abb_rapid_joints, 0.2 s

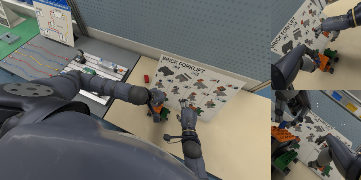R joints -34 14 -17 124 -29 -12 32, 389 -120 905, 62 17 -77, 74 20 64, 76, tips 15 1 125, 24 92 126, 6 92 125, -10 40 66, -21 39 59. L joints 36 34 -77 133 15 -79 53, 340 12 940, 0 -2 -100, -82 58 -1, 7, tips 15 -34 125, 25 -56 126, 6 -57 125, -10 -43 56, -22 -42 51. Torso joints 801. Base. Head 25 62. Camera 108 27 1493, 43 20 -88, 42 -91 0
T_ROB_R: MoveAbsJ [-33.8,14.3,-16.6,123.5,-28.5,-12.2,31.7], vmax, fine, tool0;
T_ROB_R: g_MoveTo 75.6;
T_ROB_R: Set_thumb [15.2,1.3,124.5];
T_ROB_R: Set_index [23.5,92.0,125.7];
T_ROB_R: Set_middle [6.2,91.7,125.2];
T_ROB_R: Set_ring [-10.2,39.8,65.9];
T_ROB_R: Set_little [-21.2,39.3,59.2];
T_ROB_L: MoveAbsJ [36.2,34.1,-77.1,133.4,15.2,-79.4,52.7], vmax, fine, tool0;
T_ROB_L: g_MoveTo 7.1;
T_ROB_L: Set_thumb [15.3,-34.1,124.7];
T_ROB_L: Set_index [24.5,-55.8,125.7];
T_ROB_L: Set_middle [5.7,-56.6,124.9];
T_ROB_L: Set_ring [-10.0,-43.0,55.6];
T_ROB_L: Set_little [-21.9,-42.1,51.1];
Set_torso [800.5];
Set_base [0.0,0.0,0.0];
Set_head [25.0,62.0];

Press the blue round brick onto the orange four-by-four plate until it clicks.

T_ROB_R: Set_thumb [15.1,1.4,124.6];
T_ROB_R: Set_index [23.5,92.1,125.7];
T_ROB_R: Set_middle [6.1,91.9,125.2];
T_ROB_R: Set_ring [-10.3,40.2,65.5];
T_ROB_R: Set_little [-21.7,39.1,59.3];
T_ROB_L: MoveAbsJ [35.8,34.5,-77.2,133.0,14.8,-78.5,52.6], vmax, fine, tool0;
T_ROB_L: g_MoveTo 0.0;
T_ROB_L: Set_thumb [17.7,-46.3,121.3];
T_ROB_L: Set_index [22.6,-48.2,122.8];
T_ROB_L: Set_middle [5.5,-52.4,123.0];
T_ROB_L: Set_ring [-10.0,-43.2,55.2];
T_ROB_L: Set_little [-21.2,-41.3,51.5];
Set_head [24.8,62.0];
